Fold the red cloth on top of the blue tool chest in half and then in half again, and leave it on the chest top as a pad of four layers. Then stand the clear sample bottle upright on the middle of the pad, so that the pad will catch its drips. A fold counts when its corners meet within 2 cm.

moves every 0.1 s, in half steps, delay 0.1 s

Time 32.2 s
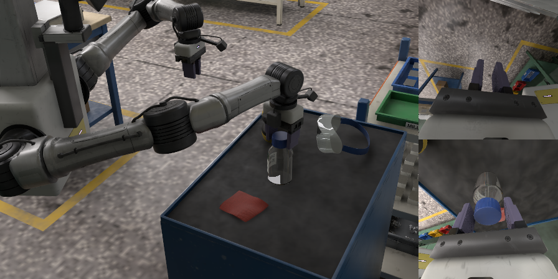C533 R540686531500600500571500429058e472642486 L480667602500600500451500413020e442637673

hold
hold
R500500500500500500460
R500500500500500500460
R500500500500500500460
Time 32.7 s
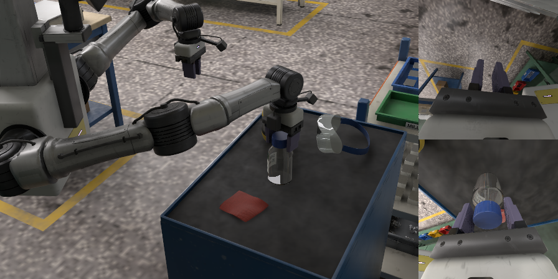C533 R540687531500600500571500430058e472643485 L480667602500600500451500413020e442637673

R500500500500500500460
R500500500500500500460
R500500500500500500490
R500500500500500500490
R500500500500500500490
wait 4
R498484498
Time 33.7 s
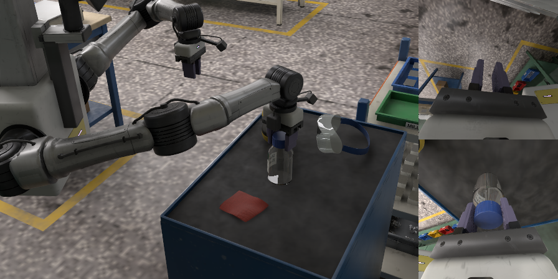C533 R540687531500600500571500430046e472643485 L480667602500600500451500413020e442637673

R491466490
R477452473
R459452454
R447464439e480452399
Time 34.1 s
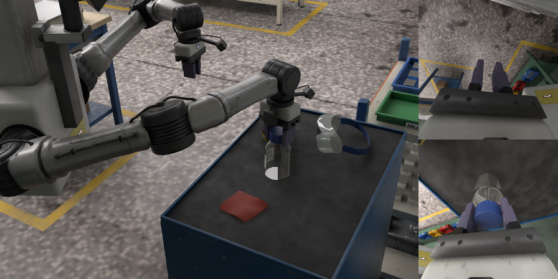C533 R537681527500600500571500430046e471639481 L480667602500600500451500413020e442637673

R440478433
R438492431
R436498433
R436506431
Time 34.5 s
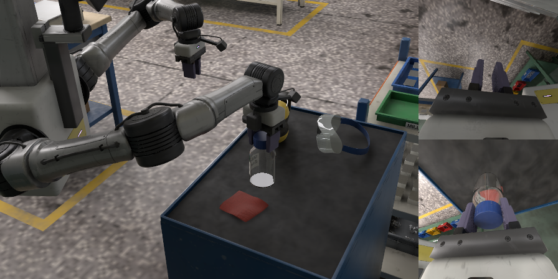C533 R525677514501600500571500430046e467631460 L480667602500600500451500413020e442637673

R440512433
R455522444
R470528460
R485530479
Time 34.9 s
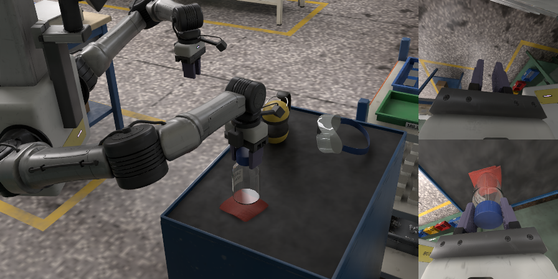C533 R514681502500600500571500430046e460631442 L480667602500600500451500413020e442637673

R496524494
R498518504
R498512506
hold
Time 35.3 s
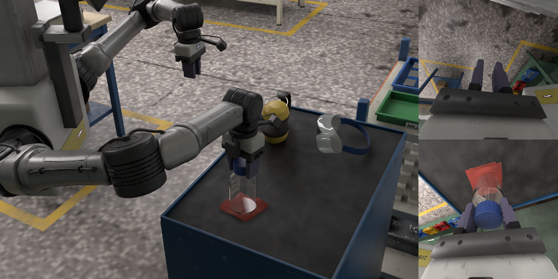C533 R513685500500600500571500430046e459633439 L480667602500600500451500413020e442637673

hold
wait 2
R500502500500500500520
hold
hold
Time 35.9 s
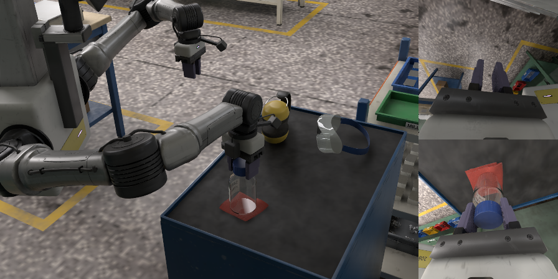C533 R513686501500600500571500430046e459633439 L480667602500600500451500413020e442637673

hold
hold
hold
R500490500
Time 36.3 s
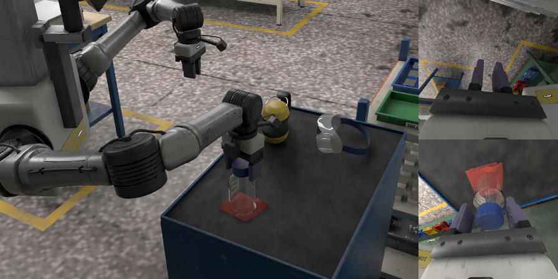C533 R512686501500600500571500430066e459634439 L480667602500600500451500413020e442637673

R500470500
R498450498
R494436494e486464501
R483432485
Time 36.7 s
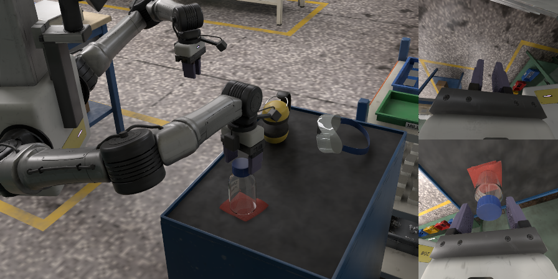C533 R512679500500600500571500430066e459631439 L480667602500600500451500413020e442637673

R468436472
R456450458
R447464451
R445476453
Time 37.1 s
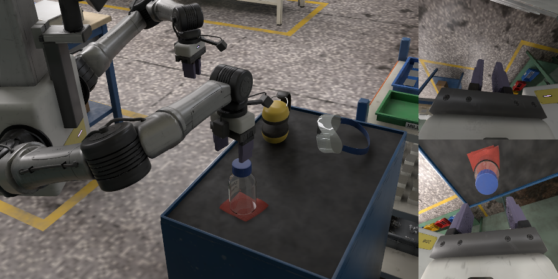C533 R505667494500600500571500430066e453625434 L480667602500600500451500413020e442637673

R454488458
R468496472
R485500487
hold
